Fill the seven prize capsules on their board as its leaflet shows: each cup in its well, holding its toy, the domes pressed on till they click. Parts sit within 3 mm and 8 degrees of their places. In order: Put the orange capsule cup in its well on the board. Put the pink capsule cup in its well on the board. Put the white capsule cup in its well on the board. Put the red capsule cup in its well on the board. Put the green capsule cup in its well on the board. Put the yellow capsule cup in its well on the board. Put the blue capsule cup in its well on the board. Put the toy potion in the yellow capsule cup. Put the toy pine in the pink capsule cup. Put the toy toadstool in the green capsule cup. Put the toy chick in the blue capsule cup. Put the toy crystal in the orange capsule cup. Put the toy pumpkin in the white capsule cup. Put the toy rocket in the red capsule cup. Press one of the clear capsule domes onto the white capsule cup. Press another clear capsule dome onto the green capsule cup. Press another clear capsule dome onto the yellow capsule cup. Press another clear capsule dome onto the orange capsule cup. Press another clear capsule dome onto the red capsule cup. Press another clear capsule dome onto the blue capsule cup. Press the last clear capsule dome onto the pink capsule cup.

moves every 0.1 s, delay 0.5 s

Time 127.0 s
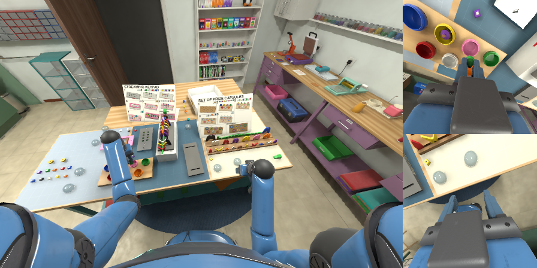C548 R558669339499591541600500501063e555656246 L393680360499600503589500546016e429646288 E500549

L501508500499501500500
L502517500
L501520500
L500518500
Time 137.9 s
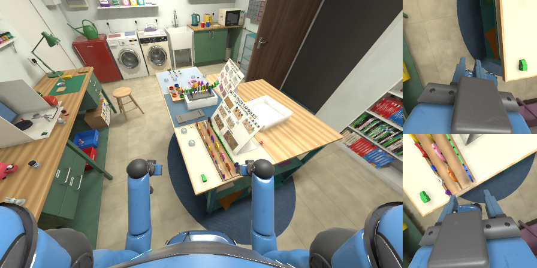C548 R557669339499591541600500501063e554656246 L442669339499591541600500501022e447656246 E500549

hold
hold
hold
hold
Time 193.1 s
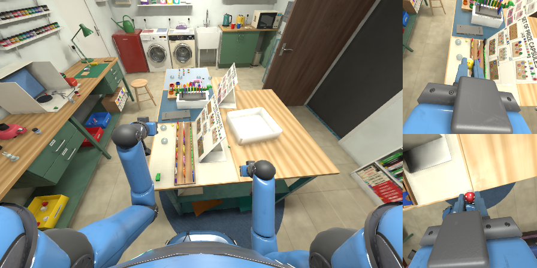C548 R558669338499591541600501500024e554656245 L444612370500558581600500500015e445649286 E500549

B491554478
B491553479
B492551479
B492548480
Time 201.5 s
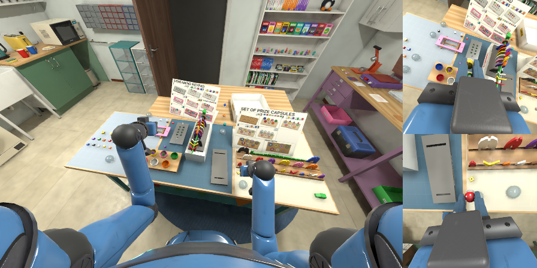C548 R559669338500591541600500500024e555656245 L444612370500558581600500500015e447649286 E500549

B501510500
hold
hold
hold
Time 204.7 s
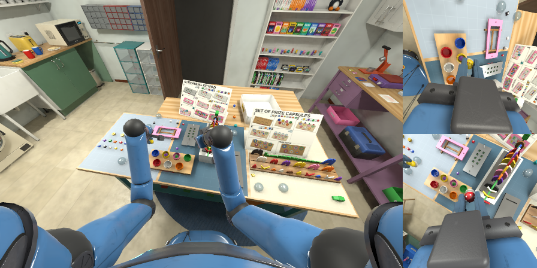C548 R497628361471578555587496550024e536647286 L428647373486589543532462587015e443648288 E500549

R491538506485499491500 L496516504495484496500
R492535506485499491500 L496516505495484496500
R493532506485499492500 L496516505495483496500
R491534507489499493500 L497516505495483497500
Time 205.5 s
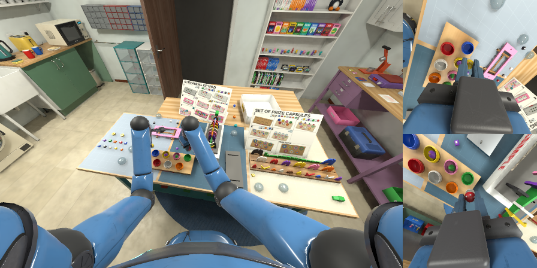C548 R483662370492599513582499557024e525636299 L424662377485596521478476595015e441644294 E500549

L498514505492484499500
R501500499 L498514504491484500500
L498512504491486501500
L499507502494492500500
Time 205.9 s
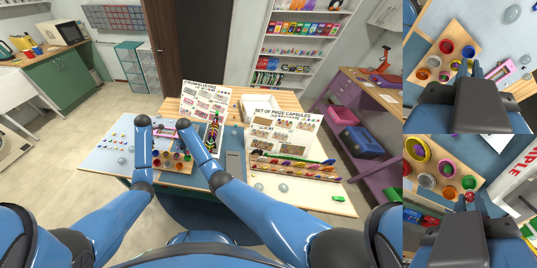C548 R479676373500600500581500558024e520628306 L422670379485599508453486587015e441640300 E500549

hold
hold
hold
hold
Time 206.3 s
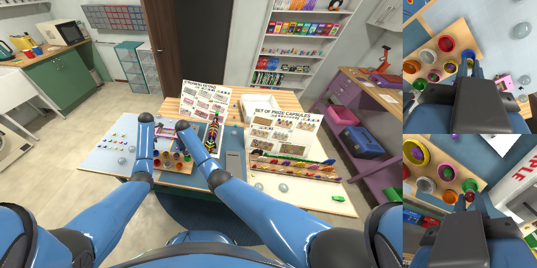C548 R477679374500600500581500558024e520627306 L421677382486599492433497574015e440634309 E500549

hold
L501499500
hold
hold
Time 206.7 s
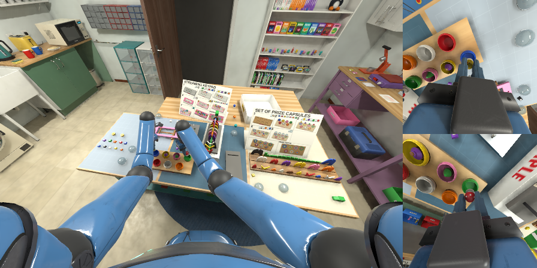C548 R478679374500600500581500558024e520627306 L421679382487598485428501569015e439631312 E500549

hold
R500509500
R501519500
R501522500
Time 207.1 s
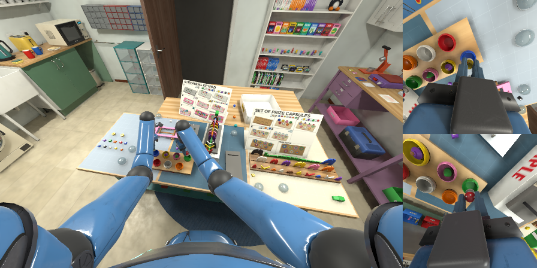C548 R478679374500600500581500558024e520627306 L421678382487598485428500569015e439631312 E500549

R500520500
R500515500
R500509500
R500505500
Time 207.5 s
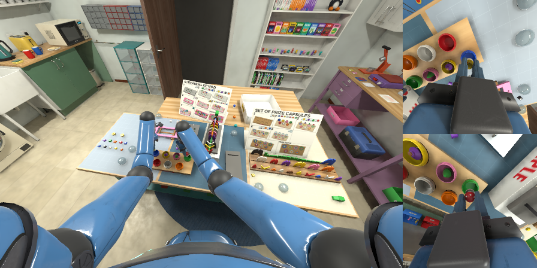C548 R478682374500600500581500558024e520627306 L421678382487598485428500569015e439631312 E500549

R500502500500500500510
R500500500500500500506
hold
hold
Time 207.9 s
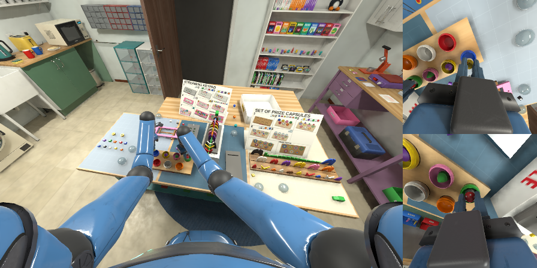C548 R478690374500600500581500558024e520627306 L421678382487598485428500569015e439631312 E500549

R500499499
R500493499
R500486499
R500481500
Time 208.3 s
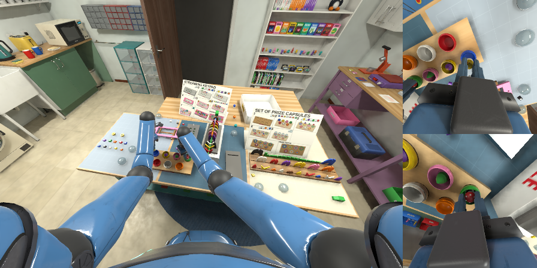C548 R478691374500600500581500558026e520627306 L421678382487598485428500569015e439631312 E500549

R500480500
R500482500
R500486500
R500493500
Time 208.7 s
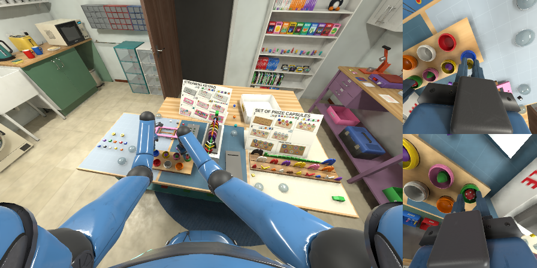C548 R478689374500600500581500558030e520627306 L421678382487598485428500569015e439631312 E500549

hold
hold
R501499500 L501510499500499501500
L501519498
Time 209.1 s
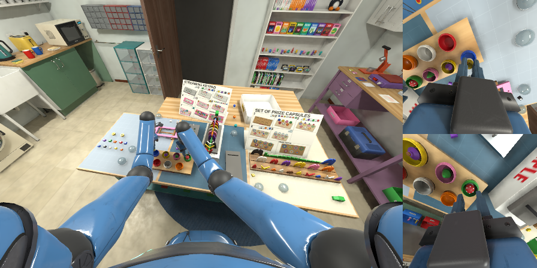C548 R478681374500600500581500558030e520627306 L421678382487598485428500569015e439631312 E500549

L501522499
L500521500
L500516500
L500510499
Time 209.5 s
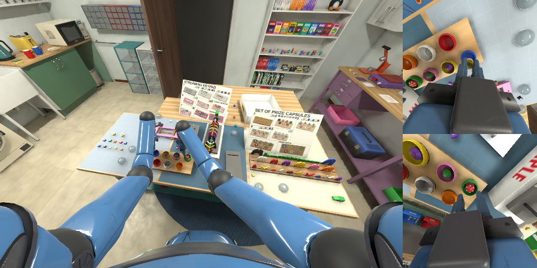C548 R478680374500600500581500558030e520627306 L421679382486598485428500569015e439631312 E500549

L500505500
L500502500500500500506
L500500500
hold
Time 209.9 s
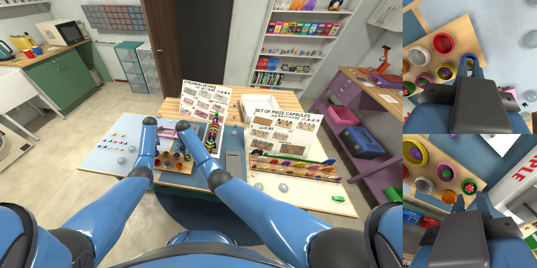C548 R478680374500600500581500558030e520627306 L421688382486598485427500569015e440631311 E500549

hold
hold
hold
L500498500
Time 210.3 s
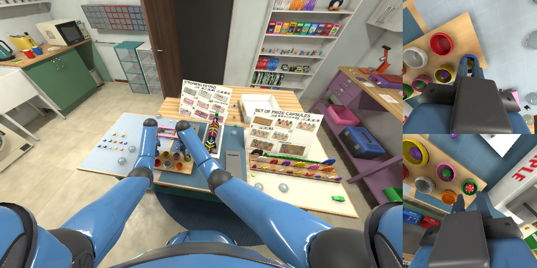C548 R478680374500600500581500558030e520627306 L421691382486598485427500569015e439631311 E500549

L500493500
L500487500
L500483499
L500481499
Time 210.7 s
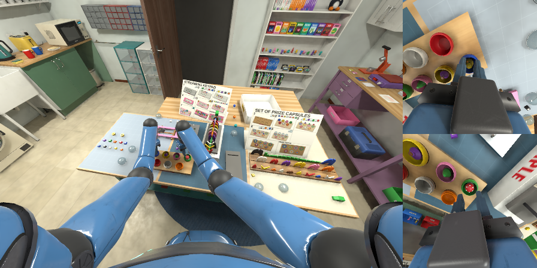C548 R478680374500600500581500558030e520627306 L421691382486598485427500569021e440632311 E500549

L500483500
L500487500
L500492500
hold
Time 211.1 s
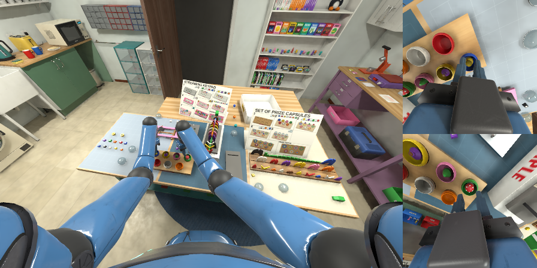C548 R478680374500600500581500558030e520627306 L421687382486598485427500569021e439632311 E500549

hold
hold
R503489497 L501494497503507500500
R506478493502500501500 L502487495507515499500
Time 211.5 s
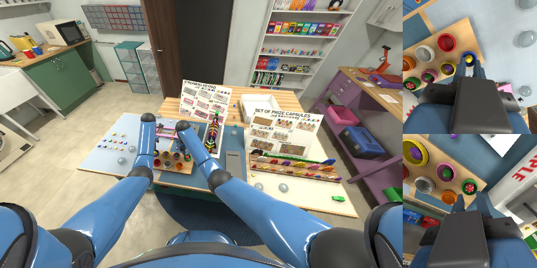C548 R478680374500600500581500558030e520627306 L421680382486598485427500569021e439631311 E500549

R510468490504501503500 L503484494508517499500
R512462489506501504500 L502484494508517499500
R510463491510501506500 L502485495508517500500
R509466493513501508500 L502485495507517501500
R509466494514501508500 L503485495507517501500
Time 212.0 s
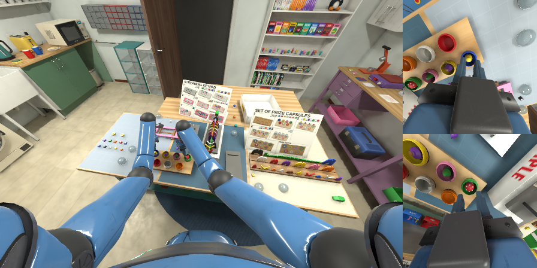C548 R478678374500600500581500558030e520628306 L421679381485598487430499572021e440632310 E500549

R509463494515501509500 L503485494506517502500
R510460492515501509500 L503485493506517503500
R511458491515502509500 L503485492505518503500
R514457490515502509500 L504486491505518503500
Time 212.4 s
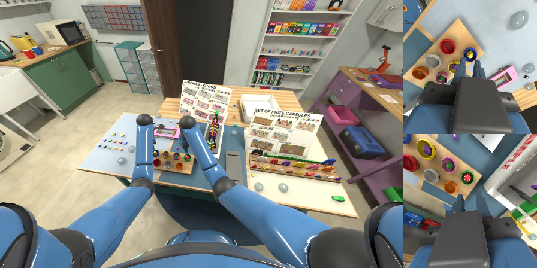C548 R482663370493599511582499557030e525635300 L422672379485599504451489587021e440639302 E500549

R518458489515502508500 L504488490505517504500
R527466486513504507500 L505489489504517504500
R535478484510506506500 L506490488503518505500
R541497484505507503500 L506491487503518505500
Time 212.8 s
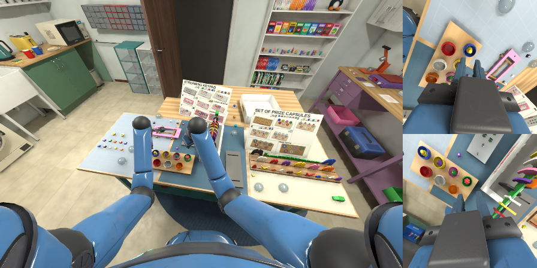C548 R487647367480592533583498555030e530641293 L424665377485597518476479595021e441644295 E500549

R544514484500508500500 L507493486502518505500
R543525485496509498500 L507496485501518505500
R541530486494509498500 L507498485501518505500
R540532487492509497500 L507500485500517506500
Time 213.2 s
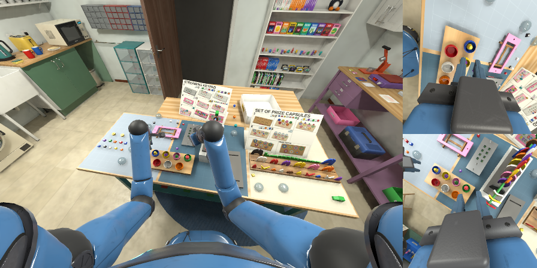C548 R493631363472581551585497552030e535646287 L425660373486595528500472596021e442647288 E500549

R540533486491510497500 L507502484499517506500
R540533486491510498500 L507504484498518505500
R540532486491511498500 L508505485498518505500
R539532485490511498500 L508506485498518506500
